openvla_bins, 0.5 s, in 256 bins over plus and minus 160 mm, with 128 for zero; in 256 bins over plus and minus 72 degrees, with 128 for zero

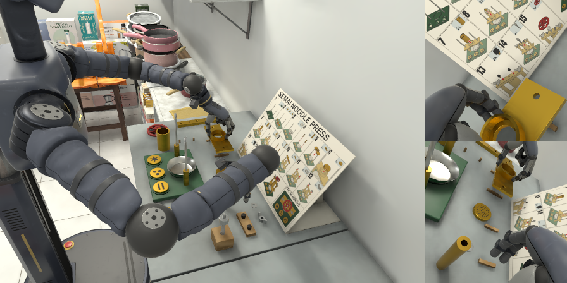R 96 143 909, -4 82 57, -4 -58 82, 62, tips 15 8 125, 24 85 126, 6 85 126, -10 40 66, -21 39 60. L 22 -31 1187, -4 82 57, -100 -8 4, 54, tips 15 -12 125, 25 -80 126, 7 -81 125, -9 -40 60, -21 -39 55. Base. Camera 726, 4 -82 -57

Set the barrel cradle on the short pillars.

128 128 128 128 128 128 166 128 128 128 128 128 128 128 128 128 128 128 128 128 128 128 93 81 37 128 128 128 103 128 128 128 128 128 127 128 128 128 128 127 126 127 127 126 128 128 128
